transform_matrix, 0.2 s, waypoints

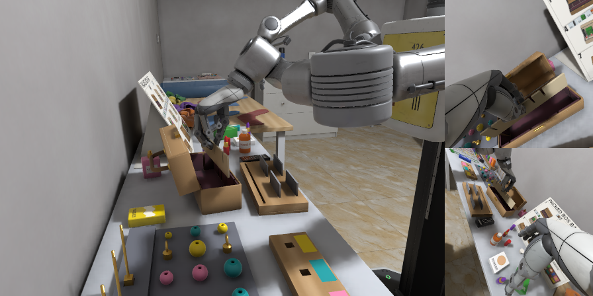R 423 -392 204, 0 0 -100, 82 57 0, 104, tips 9 -10 133, 25 112 135, 7 113 135, -11 113 131. L 619 -13 126, 3 0 -100, -99 -10 -3, 0, tips 17 -43 134, 25 -58 135, 7 -57 135, -11 -46 60. Base. Camera 699 730 354, -13 -94 -31, -99 15 -3
right matrix: -0.571 0.821 0.001 0.423 0.821 0.571 -0.001 -0.392 -0.001 0.001 -1.000 0.204; gripper: 0.104; thumb: 0.009 -0.010 0.133; index: 0.025 0.112 0.135; middle: 0.007 0.113 0.135; ring: -0.011 0.113 0.131
left matrix: 0.099 -0.995 0.027 0.619 -0.995 -0.099 0.003 -0.013 0.000 -0.028 -1.000 0.126; gripper: 0.000; thumb: 0.017 -0.043 0.134; index: 0.025 -0.058 0.135; middle: 0.007 -0.057 0.135; ring: -0.011 -0.046 0.060
base: 0.000 0.000 0.000

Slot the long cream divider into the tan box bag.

right matrix: -0.571 0.821 0.001 0.422 0.821 0.571 0.000 -0.392 -0.001 0.001 -1.000 0.204
left matrix: 0.101 -0.994 0.035 0.620 -0.995 -0.101 0.003 -0.014 0.001 -0.035 -0.999 0.120; thumb: 0.019 -0.063 0.125; index: 0.023 -0.048 0.131; middle: 0.006 -0.048 0.130
